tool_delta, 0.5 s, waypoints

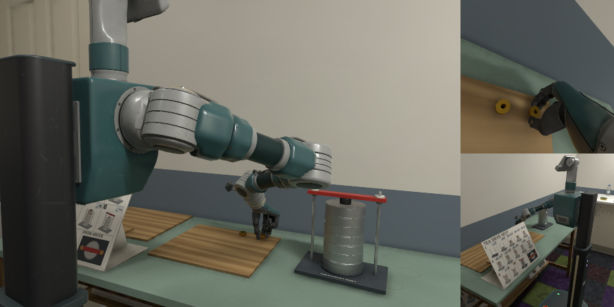R 120 391 1096, -2 100 1, 68 1 73, 19, tips 15 28 124, 24 62 125, 7 62 125, -10 40 62, -21 40 56. Base. Camera 416, 0 10 100, 100 -2 0

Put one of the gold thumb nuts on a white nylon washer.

R458499421499500474485t501517495i499493498m500493497r500500496l500501496 B500500500
